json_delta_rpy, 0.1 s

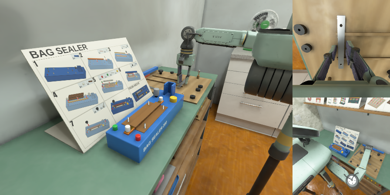R 551 -336 33, 0 0 -100, 100 -1 0, 27. Base. Camera 323 460 323, 46 -77 -45, -86 -51 0

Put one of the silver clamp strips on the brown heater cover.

{"arm": {"grip": 0.00}}
